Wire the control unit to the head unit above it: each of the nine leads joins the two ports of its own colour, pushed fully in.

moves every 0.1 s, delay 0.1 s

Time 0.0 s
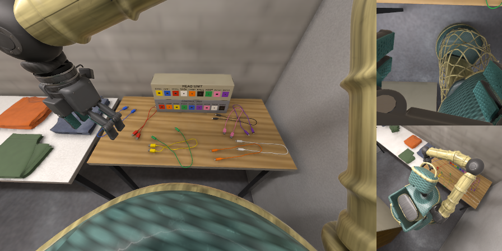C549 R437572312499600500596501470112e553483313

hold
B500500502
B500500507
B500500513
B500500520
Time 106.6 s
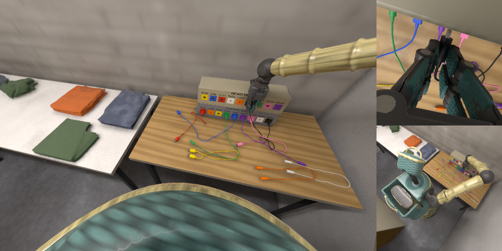C549 R588629397500600501597500477012e636514302

R500500506
R501500505
R501500505
R501499505
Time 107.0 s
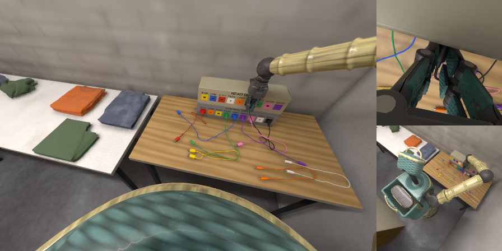C549 R589629399500600501597500477012e635515303

R501499506
R501500508
R502500509
R502500509
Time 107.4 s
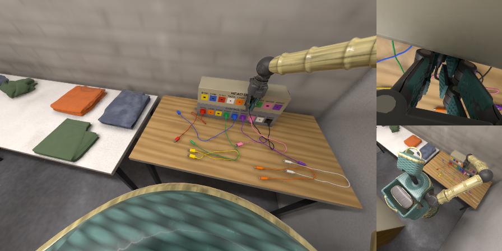C549 R589629401500600500597500477012e634516305

R502500510
R502500511
R503500513
R503500515
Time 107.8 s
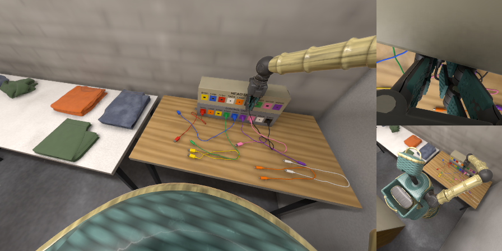C549 R589629403500600500597500477012e634516306

R500502503500500500500
R500501503502500500500
hold
R500501503
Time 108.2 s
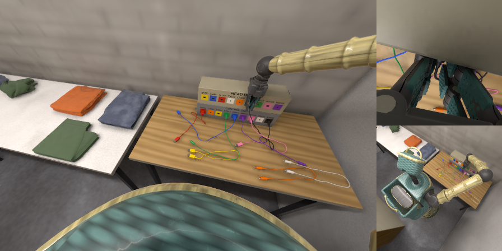C549 R589629402500600500597500477012e633515305

hold
hold
hold
R501500503502500500500e495493500
Re485483501
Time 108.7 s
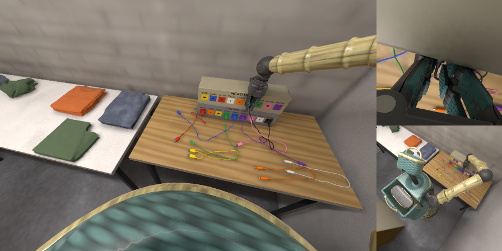C549 R589629402500600500597500477012e633516305

R500500503e476477504
Re473475504
R501499503e472476505
R500499503e472478505
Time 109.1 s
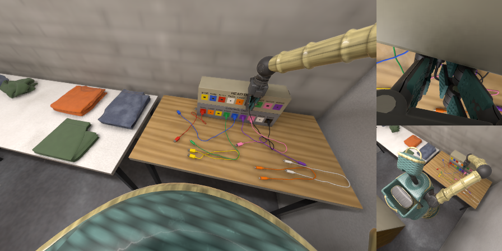C549 R589629402499600500597501477012e626507306

R501499503e479484504
Re489492502
hold
hold
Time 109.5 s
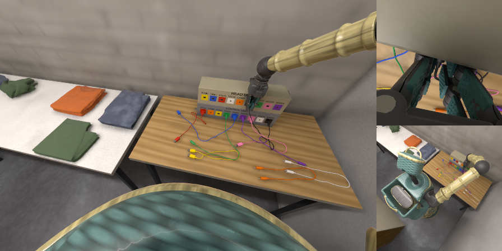C549 R589629402500600500597500477012e618502308

hold
R500499502
R500499501501501499515
R500499500
R500499499501500500500
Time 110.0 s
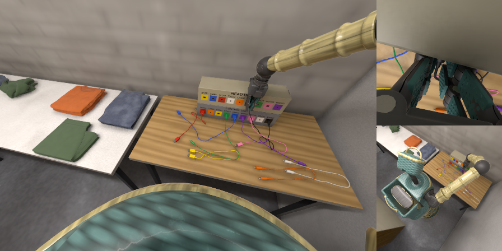C549 R589629402500600500597500477015e617501308

R500499499
R500497499
R499490496
R499482491500499500500
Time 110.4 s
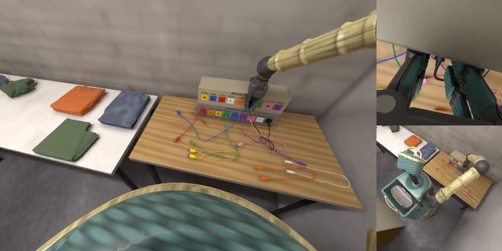C549 R589628401500600501597500477028e617500307

R507475477501493500500e515484473
R518474464501487500520e528483460
R529487455501479500500e539491455
R536503452501473500500e546503454
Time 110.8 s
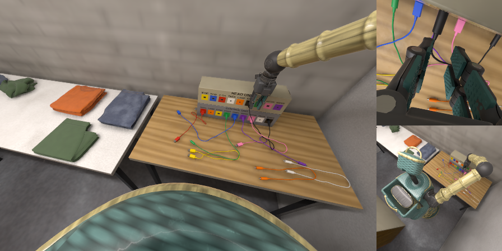C549 R593619392500600503599500487030e623494295

R539516453500470500500e549513456
R539521455500470501500e548519457
R538525456501470501500e546524458
R537527456501470501500e544527457
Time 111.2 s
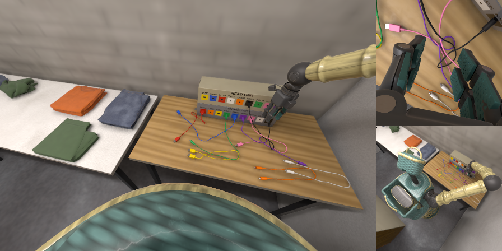C549 R609623372498600504596500529048e643498276

R536529458501470500500e541530458
R535533459501470500500
R533536460500470501500
R530538462500470501500
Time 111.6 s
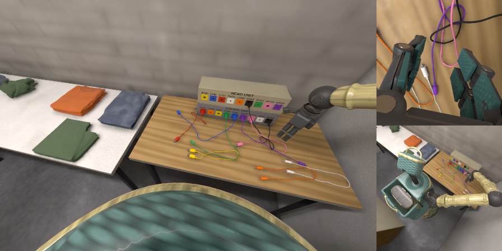C549 R625637353495600505573500569048e662511257

R527541465500471501500e526537468
R524540469500474501500e522536473
R518531476500483501500
R510519486500492500500
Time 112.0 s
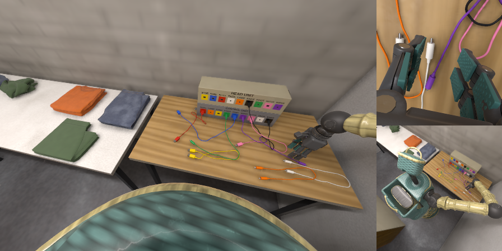C549 R638654338491600503537501593048e673527243

R503509494500497499500
R500502498
hold
R499499500
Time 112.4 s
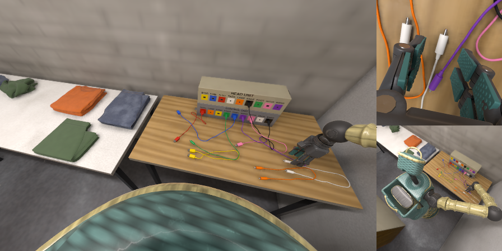C549 R641660334491600502530500595048e675530240

R499500501500500500473
R495503502500500499500
R491506502499500497500
R490513503499500496500
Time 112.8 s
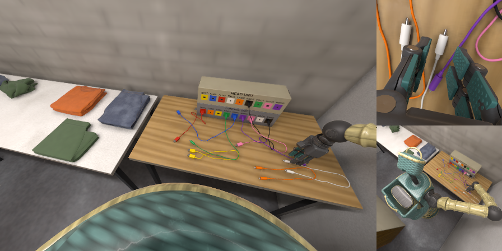C549 R640660334492600502530500595022e674530242

R491518503499500497500
R495518501500500498500e498505516
R499513500
R500507499
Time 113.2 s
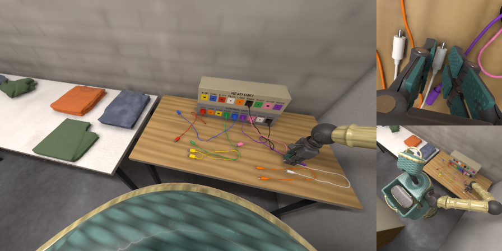C549 R637667335496600501530500595021e672529251

hold
hold
R503501499
R507501497
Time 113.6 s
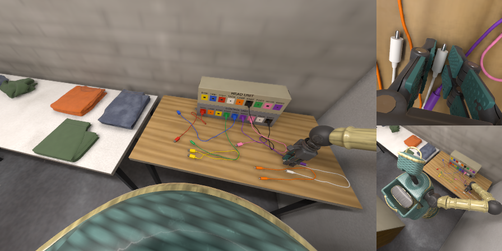C549 R637669335497600502530499595021e672530252

R513501495
R517501495
R515501496
R510502497
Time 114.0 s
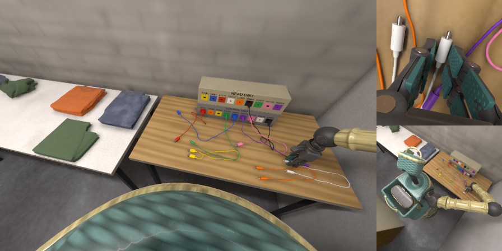C549 R642669333496600502530499595020e674531248

hold
R502502498
R501502498499501500479
Re502504498
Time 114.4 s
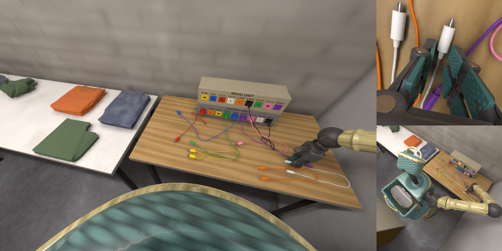C549 R644669333497600502530499595021e674531246

R500502499499500501500
hold
hold
hold
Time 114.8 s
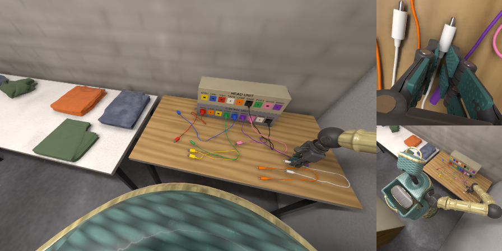C549 R644669332495600501530500595013e675532246

hold
R500492500
R499481501500502499500
R497464504500510500500
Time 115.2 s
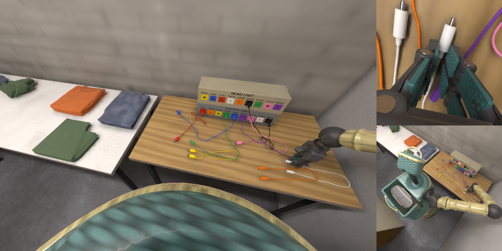C549 R644667332496600501531500595013e674532245

R494450507500518500500e494478484
R489443517500526500500e490473492
R484443526500532501500e484467507
R478447536500534501500e478463521
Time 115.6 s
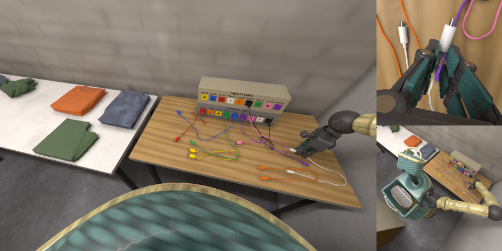C549 R642649336496600503553499585013e672522240

R475452542500534500500e474464531
R473458544500534500500
R471464547501534501500
R469472551501534501500
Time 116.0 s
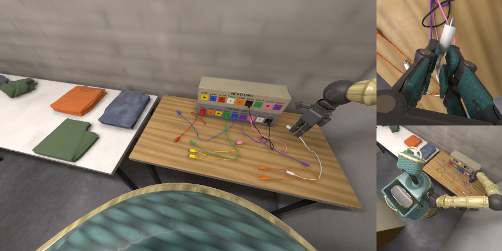C549 R630626356498600505591500541013e661506252

R468483554501534500500e459478552
R470506552502533499500e460489557
R475529545502531499500
R484550533502520500500
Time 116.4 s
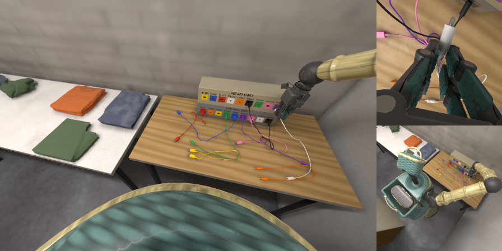C549 R617623378501600506600500492013e643497275

R491562520501509501500e487528546
R498564510e496533536
R501558505501500500500e497531529
R501543501e498523520
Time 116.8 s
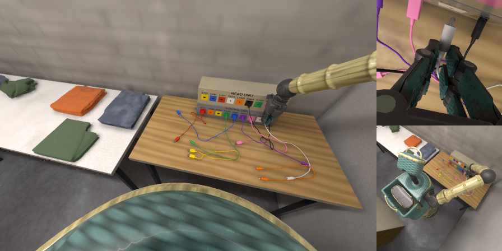C549 R613645387501600506598500478013e634507297

R501526500e499514512
R501512499e500506505
Re501502501
hold
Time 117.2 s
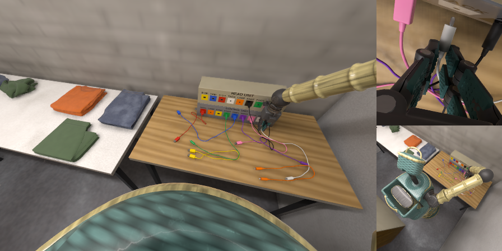C549 R614659387501600507598500479013e634514303

hold
hold
R499499501501501499500
R499499504501502499500
R499499506
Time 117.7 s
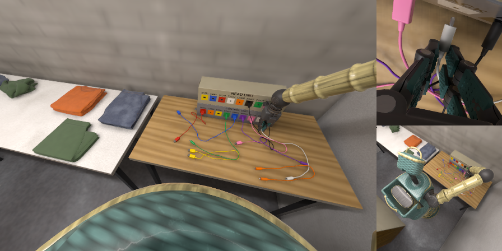C549 R614659387502600508598500478013e633513303

R500499506
R501499505
R502499505501500500500
R501499505
